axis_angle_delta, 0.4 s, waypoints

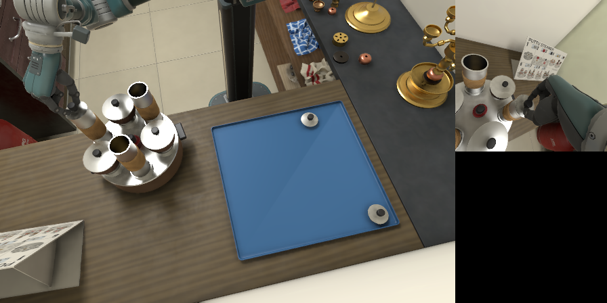R 317 -609 276, 3 2 -100, 66 -75 1, 9, tips 15 30 124, 16 62 125, 6 45 62, -10 43 56, -22 42 51. Base. Camera 825 -373 811, -41 12 -90, 37 93 -5

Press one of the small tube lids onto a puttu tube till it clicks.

position: 0.6 0.5 2.7; rotation: 0.10 0.02 1.00 1.0; gripper: 1.8; thumb: 0.0 -0.7 0.0; index: -0.1 0.7 0.0; middle: 0.0 -0.1 0.6; ring: 0.0 -0.2 0.6; little: 0.1 -0.3 0.4
base: 0.0 0.0 0.0
